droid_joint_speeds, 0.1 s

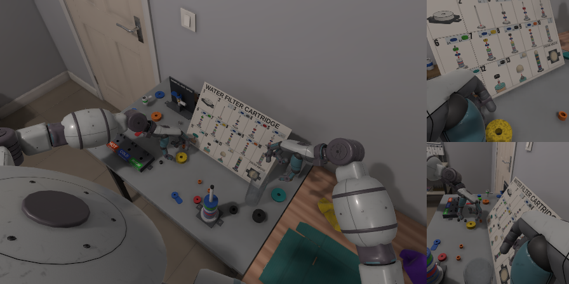R joints 51 56 -23 106 96 -77 -6, 612 -261 246, -32 32 -89, 71 70 0, 38, tips 22 18 143, 22 98 144, 9 54 93. L joints 76 53 -79 95 98 -37 -1, 676 146 53, -27 -39 -88, -82 57 -1, 40, tips 22 -17 146, 22 -99 146, 9 -55 92. Torso joints 501. Base. Camera 69 -169 1063, 57 15 -81, 31 -95 4

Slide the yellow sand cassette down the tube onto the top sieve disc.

[0.00, 0.00, 0.00, 0.02, 0.00, 0.00, 0.01, 0.69, 0.000, 0.000, 0.000, 0.000, 0.000, 0.000, 0.000, 0.000, 0.000, -0.07, -0.10, -0.01, -0.16, -0.03, -0.01, -0.07, 0.67, 0.000, 0.000, 0.000, 0.000, 0.000, 0.000, 0.000, 0.000, 0.000, 0.000, 0.000, 0.000, 0.00]
